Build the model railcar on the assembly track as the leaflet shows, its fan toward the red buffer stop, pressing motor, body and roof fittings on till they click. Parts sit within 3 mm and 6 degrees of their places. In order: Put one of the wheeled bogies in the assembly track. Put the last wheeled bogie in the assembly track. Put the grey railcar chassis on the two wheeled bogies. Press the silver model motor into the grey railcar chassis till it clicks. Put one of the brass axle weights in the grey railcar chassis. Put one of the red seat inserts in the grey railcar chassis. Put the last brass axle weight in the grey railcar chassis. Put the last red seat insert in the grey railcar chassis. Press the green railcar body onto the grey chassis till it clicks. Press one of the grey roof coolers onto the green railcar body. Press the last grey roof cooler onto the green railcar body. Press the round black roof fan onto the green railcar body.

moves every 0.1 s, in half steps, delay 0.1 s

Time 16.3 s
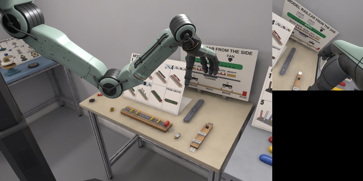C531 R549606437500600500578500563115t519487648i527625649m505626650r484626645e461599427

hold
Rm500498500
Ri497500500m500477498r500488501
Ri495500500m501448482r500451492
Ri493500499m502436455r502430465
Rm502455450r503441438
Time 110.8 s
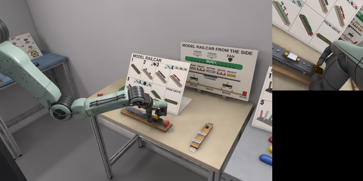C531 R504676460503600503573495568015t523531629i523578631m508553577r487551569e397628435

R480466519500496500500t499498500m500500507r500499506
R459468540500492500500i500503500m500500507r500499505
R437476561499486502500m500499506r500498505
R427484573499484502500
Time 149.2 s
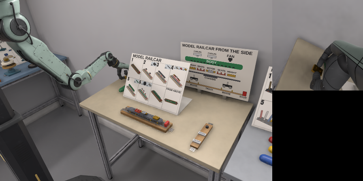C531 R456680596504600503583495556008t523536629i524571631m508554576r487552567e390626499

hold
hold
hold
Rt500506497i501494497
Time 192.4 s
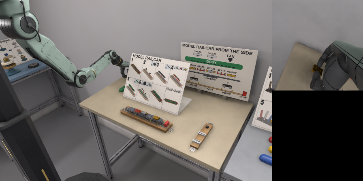C531 R461680602504600503583495556007t523537629i524572631m508554576r487552567e395626505

B486500499
B477500498
B478500498
B488500499
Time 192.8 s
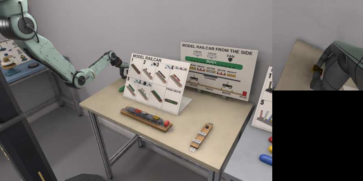C531 R457680597504600502583495556007t523537629i524572631m508554576r487552567e390626499

hold
hold
hold
hold
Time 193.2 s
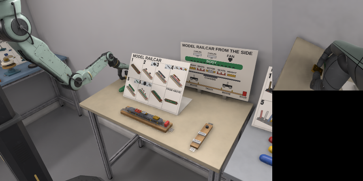C531 R457681596504600502583495556007t523537629i524572631m508554576r487552567e390626498

hold
hold
hold
hold
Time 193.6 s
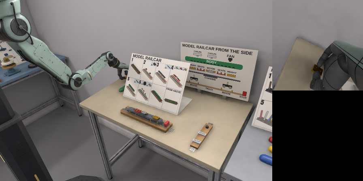C531 R456680595504600503583495556007t523537629i524572631m508554576r487552567e390626498

hold
hold
B507500500
B517500500
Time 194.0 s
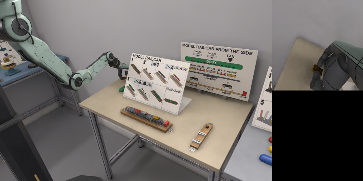C531 R456680595504600503583495556007t523537629i524572631m508554576r487552567e391626499

B523500500
B519500499
hold
hold
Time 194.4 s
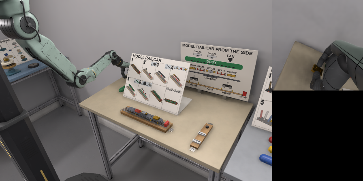C531 R463681603504600502583496556007t523537629i524572631m508554576r487552567e395626504

hold
hold
hold
hold
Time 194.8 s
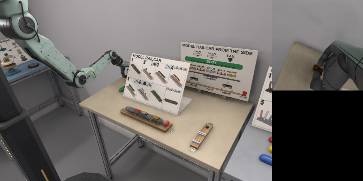C531 R461680601504600503583495555007t523537629i524572631m508554576r487552567e395626504

hold
hold
hold
hold
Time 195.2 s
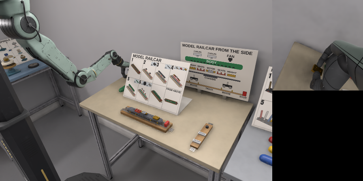C531 R462680601504600503583495555007t523537629i524572631m508554576r487552567e395626504

B498500500
B489500500
B480500501
B478500501
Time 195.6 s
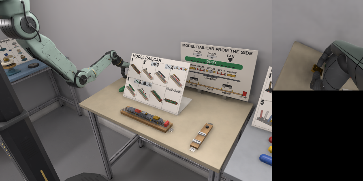C531 R460681600504600502583496556007t523537629i524572631m508554576r487552567e392626501

B486500501
hold
hold
hold
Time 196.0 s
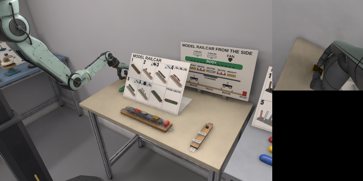C531 R456680595504600503583495556007t523537629i524572631m508554576r487552567e390626498

hold
hold
hold
Rt499505498
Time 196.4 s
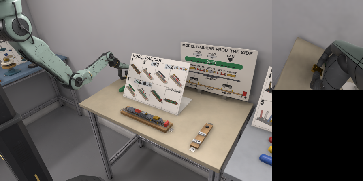C531 R456680595504600503583495556007t523537629i524572631m508554576r487552567e390626498

hold
hold
hold
B505500500
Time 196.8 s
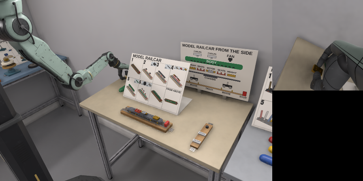C531 R456680596504600503583495556007t522537629i524572631m508554576r487552567e390626498

B515500500
B523500500
B521500500
hold
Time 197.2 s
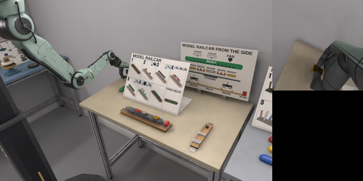C531 R461680601504600503583495556007t522537629i524572631m508554576r487552567e395626504

hold
hold
hold
hold
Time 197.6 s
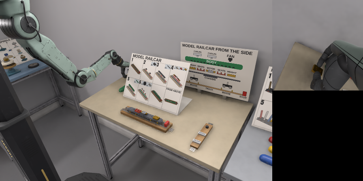C531 R461679601504600503583495556007t522537629i524572631m508554576r487552567e395626504

hold
hold
hold
hold
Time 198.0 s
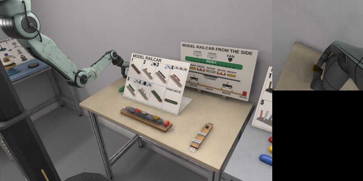C531 R462680602504600503583495556007t522537629i524572631m508554576r487552567e395626504

hold
B499500500
B491500500
B481500501
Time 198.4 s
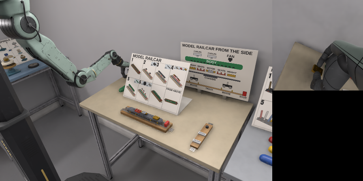C531 R461680602504600502583495556007t522537629i524572631m508554576r487552567e394626503

B477500501
B484500501
hold
hold
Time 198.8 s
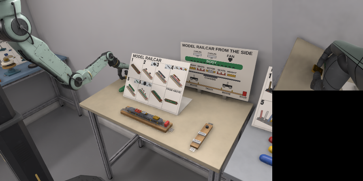C531 R455679595504600503583494556007t522537629i524572631m508554576r487552567e390626498

hold
hold
hold
hold
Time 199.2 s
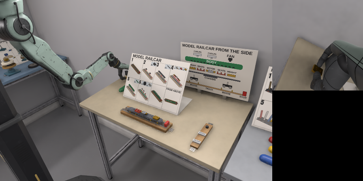C531 R456680596504600503583495556007t522537629i524572631m508554576r487552567e390626498

hold
hold
hold
hold
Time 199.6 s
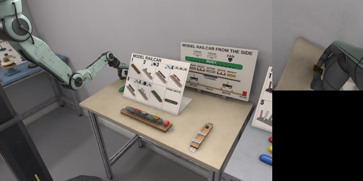C531 R456680596504600503583495556007t522537629i524572631m508554576r487552567e390626498

B503500500
B513500500
B522500500
B522500500
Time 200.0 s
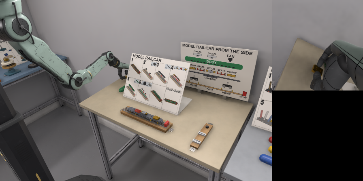C531 R458679598504600503583495556007t522537629i524572631m508554576r487552567e393626502

B513500500
hold
hold
hold
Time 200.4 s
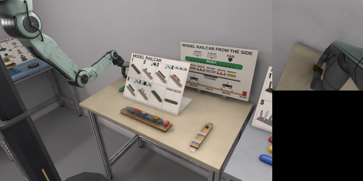C531 R461680602504600503583495556007t522537629i524572631m508554576r487552567e395626505

hold
hold
hold
hold
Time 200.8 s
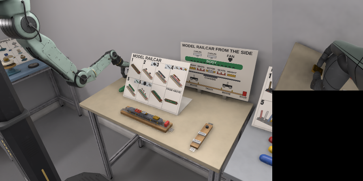C531 R462681603504600502583495556007t522537629i524572631m508554576r487552567e395626505

Rt501505498
hold
hold
R494486490
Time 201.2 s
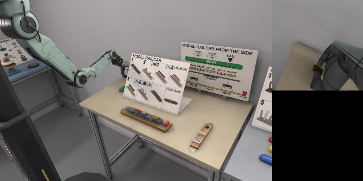C531 R461680602504600503583495556007t522537629i524572631m508554576r487552567e395626505

R484466475
R471456454500498500500
R460456435
R456458421
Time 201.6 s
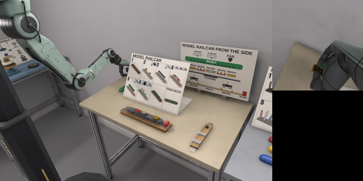C531 R457673595504600503582495557007t522537629i524572631m508554576r487552567e390631496

R455462417499498502500
R457466411
R458468407498498501500
R463472404498496501500
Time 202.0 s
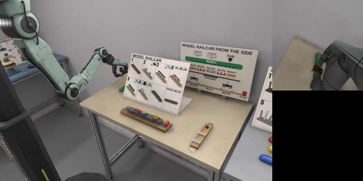C531 R447664576504600504582494557007t522537629i524572631m508554576r487552567e382637480

R470474402
R483480399498498501500
R494488396
R513498396498498501500
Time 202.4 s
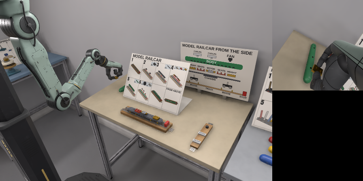C531 R442659555504600504580494559007t522537629i524572631m508554576r487552567e373639464

R530504401
R543512406498496499500
R552516413498496499500
R553518415498496499500
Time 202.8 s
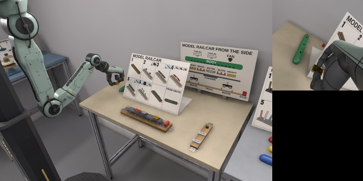C531 R449661533504600503579495561007t522537629i524572631m508554576r487552567e366639457

R553518417498494499500
R549518416498492499500
R545514415498492499500
R539514413498490499500
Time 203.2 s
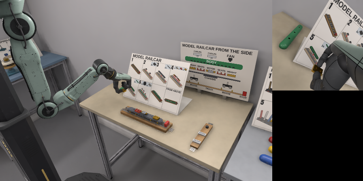C531 R460664515503600503575495566007t522537629i524572631m508554576r487552567e365639458

R533512412498488499500
R530512411498488499500
R526512416498490499500
R519516424498490501500
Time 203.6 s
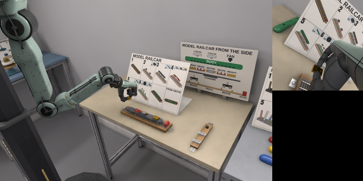C531 R468667495504600504569495572007t522537629i524572631m508554576r487552567e368639460

R513520446498492501500
R507520467
R502512486498498499500
hold
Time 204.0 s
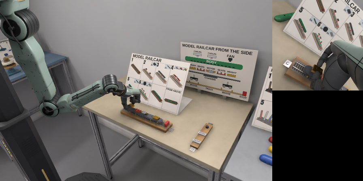C531 R470671484503600504565495576007t522537629i524572631m508554576r487552567e370640460

hold
R507500504498500501500
R511500505497500503500
R507502504497500503500
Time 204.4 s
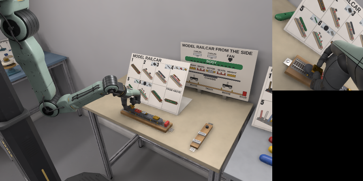C531 R471671485503600503565496576007t522537629i524572631m508554576r487552567e372639460

hold
R500500500
R500500500
hold
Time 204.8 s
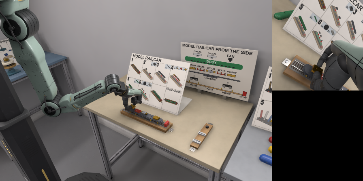C531 R472672485501600502565498576007t522537629i524572631m508554576r487552567e373639460

hold
R500502500
R500506500
R500510500
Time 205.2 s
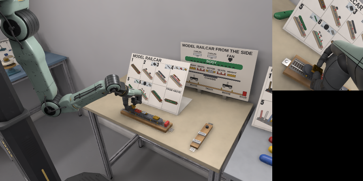C531 R472672485501600502565498576007t522537629i524572631m508554576r487552567e372639460

R500514500
R500514500
R498512499
hold
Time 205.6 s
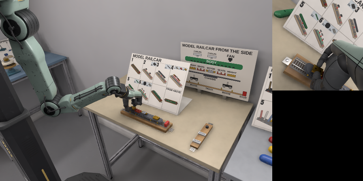C531 R472675485501600502565498576007t522537629i524572631m508554576r487552567e372639460

hold
R500500500
hold
hold
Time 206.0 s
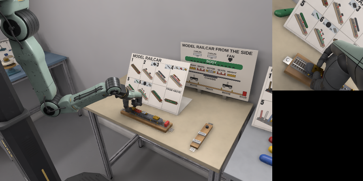C531 R472676485501600502565498576007t522537629i524572631m508554576r487552567e372640460

R501496498
R499490498
R498484499
R500480500
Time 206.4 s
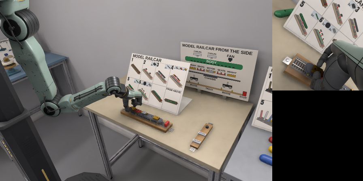C531 R472674485502600502565498576007t522537629i524572631m508554576r487552567e372640460

R500486500
hold
hold
R502500501509498513500
